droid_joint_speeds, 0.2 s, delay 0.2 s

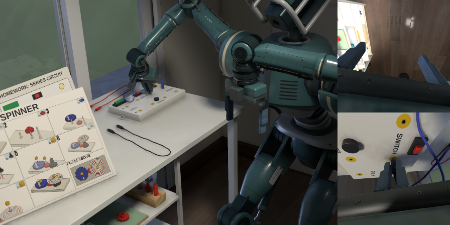R joints 13 120 -48 106 -87 80 -33, 180 -625 837, -45 -31 -84, 56 -83 1, 11. L joints 122 37 -95 105 -62 97 -111, 396 130 1006, 0 0 -100, 0 100 0, 110. Torso joints 261. Base. Camera 1313 989 1615, -55 -72 -41, -78 63 -6

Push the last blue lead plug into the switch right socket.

[-0.03, -0.06, -0.01, -0.03, -0.03, -0.03, 0.02, 1.00, 0.00, -0.02, 0.00, -0.02, 0.00, 0.00, 0.00, 0.00, -0.002, 0.000, 0.000, 0.00]
